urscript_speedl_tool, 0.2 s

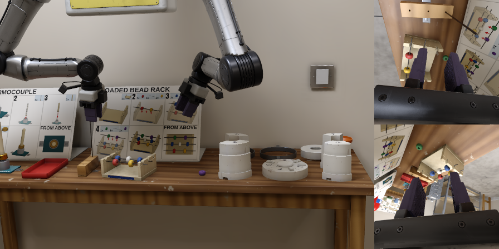R -22 312 1683, -46 89 2, 50 28 -82, 40. L -334 316 1667, -5 98 21, 27 -19 94, 30. Base. Camera 1379, -1 21 98, 100 4 0

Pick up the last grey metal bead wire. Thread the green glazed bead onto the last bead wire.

speedl(in_tool([-0.086, -0.120, 0.196, -0.73, 0.71, -0.74]), a=5) # right
rq_move(147) # right
speedl(in_tool([0.172, 0.008, 0.021, -1.19, 0.44, 1.40]), a=5) # left
rq_move(175) # left
set_base([0.000, 0.000, 0.00])
